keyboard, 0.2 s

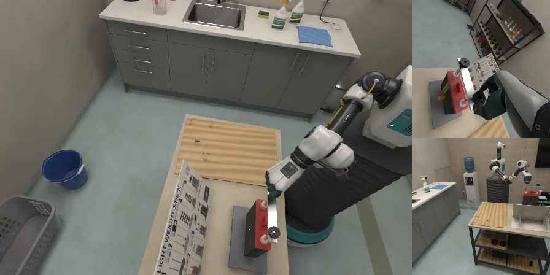R 275 662 280, 0 100 1, -81 0 -59, 19, tips 15 22 124, 15 67 125, 7 45 63, -10 42 56, -22 42 51. Base. Camera 1048, 6 80 60, 100 -7 0

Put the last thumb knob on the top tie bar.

> a1 f4 s1 x15 thumb -1 1 -1 ring 0 1 -2
